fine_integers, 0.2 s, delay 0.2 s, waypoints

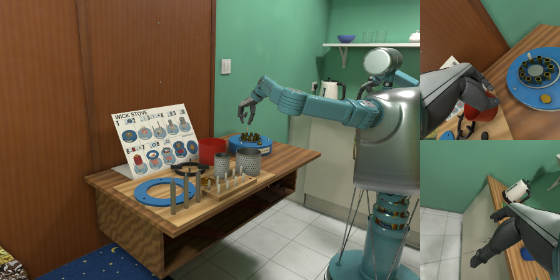R 424 -521 249, 0 0 -100, 88 -48 0, 96, tips 15 -12 123, 21 106 124, 4 106 125. L 596 374 199, 2 0 -100, -98 -21 -2, 11, tips 15 -29 124, 15 -65 125, 6 -44 74. Base. Camera -422 1443 538, 74 -61 -29, -63 -78 2
42355,-52114,24932,26999,16044,63,9600,1503,-1200,12308,2121,10562,12425,404,10632,12533,59586,37384,19942,-24402,19624,-182,1086,1481,-2862,12437,1523,-6509,12527,628,-4388,7387,0,0,0

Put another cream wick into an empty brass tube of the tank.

42442,-52117,24921,26993,16036,52,9600,1500,-1198,12309,2123,10560,12426,403,10630,12534,52427,44860,20423,-25061,18884,1,1082,1492,-2841,12440,1462,-6481,12532,622,-4376,7385,0,23,1
